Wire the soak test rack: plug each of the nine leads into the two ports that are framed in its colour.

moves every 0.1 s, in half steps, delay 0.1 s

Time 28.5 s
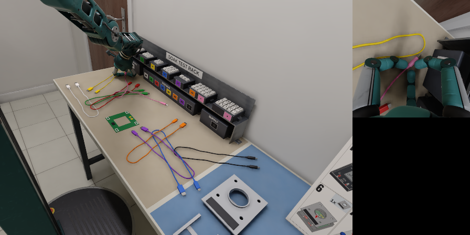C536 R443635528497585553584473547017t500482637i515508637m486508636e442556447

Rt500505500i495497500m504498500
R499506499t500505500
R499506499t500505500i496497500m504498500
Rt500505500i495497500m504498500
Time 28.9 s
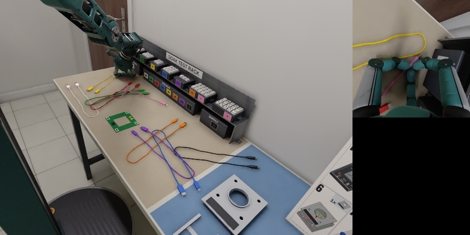C536 R444635528498585553584473547009t500487637i510506637m488507636e442556447

Rt500500499i500500499m504498500
Rt500499499m502499500
Rt500504497i496498497m504498496
Rt500506498i494496497m505497496
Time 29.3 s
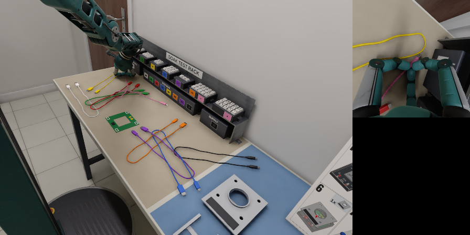C536 R444635528498585553584473547005t500488636i509505636m491505637e442556447

Rt500506497i494496497m505497496
Ri495497498m506496495
R500496500t500506496i495497497m507496494
R500488500m508495494
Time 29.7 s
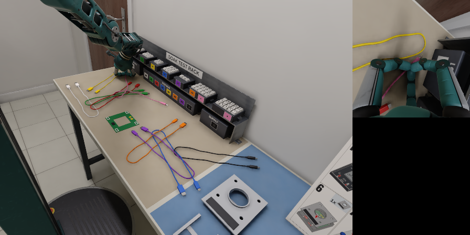C536 R443635528498585553584473547001t500490637i506503634m491505637e442556447

R500480500t500507495i494497496m509495493
R500476500t500506496i495497497m508496494
R500478500
R499484499
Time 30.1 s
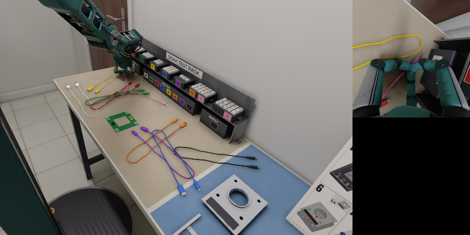C536 R443630528497585553584473547001t500490637i505503634m491505637e441558445

hold
R500498500
hold
hold
R501478484500508500500
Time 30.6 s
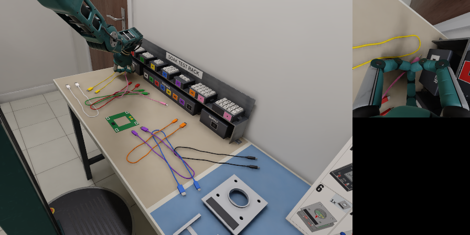C536 R443629528497585553584473547001t500490637i505503634m491505637e441559444

R501456467500518500500
R500440450500524500500t500507496m508495494
R502430441500528500500t500508495i493496495m510494493
R509428433500536500500t500509494i492495494m511494491
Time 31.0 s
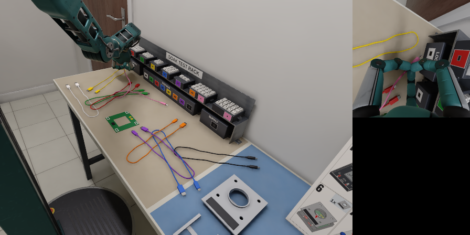C536 R444621522503585553589473537001t500491637i505503634m491505637e438568434

R514432430499542499500
R518436429499546499500
R523440427500550500500
R525442427500552500500
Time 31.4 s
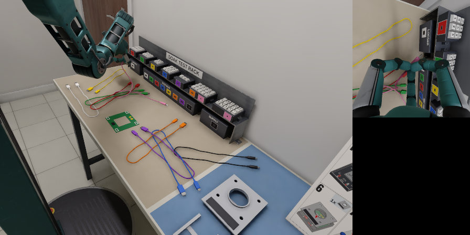C536 R447606507519585550596473510000t500491637i505503635m491505637e434576421

R525442427500552500500
R523454430500550500500
R518470432500550500500
R511486433500550500500
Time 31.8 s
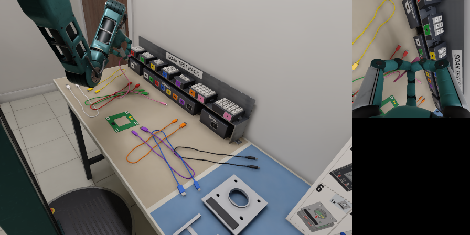C536 R452594491536585539593473474000t500491637i505503635m491505637e432580413

R509496433499550499500
R509502433499550499500t500508494i493496494m510494492
R510504432500550500500t500507495i495497496m508495493
R510504432500550500500
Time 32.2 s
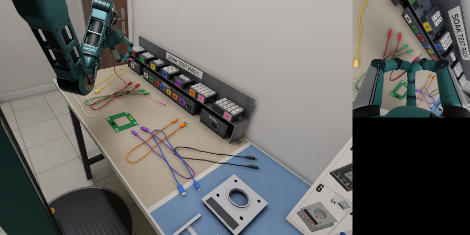C536 R455592476548585523576473441000t500491637i505503635m491505637e428582404

R510502435499550499500
R511506433499550499500
R511512430500550500500
R517530428500548500500
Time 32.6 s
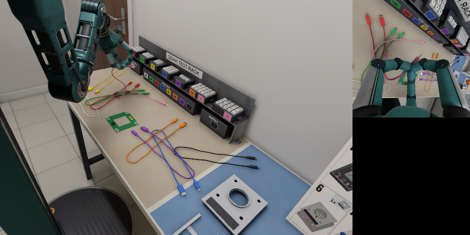C536 R457593460553585504549473417000t500491637i505503635m491505637e425584395

R523552425499546499500
R524564423499544499500
R525566425501542499500
R533570443501532499500
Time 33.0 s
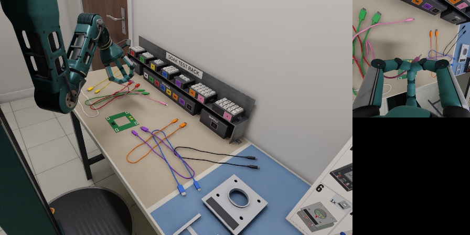C536 R462603443551585485518473405000t500491637i505503635m491505637e422584381

R543576469499518499500i494497496
R551580499499502499500t500508495i493496495m510494493
R554580522500490497500t500509494i492495494m511494491
R546568525501488499500
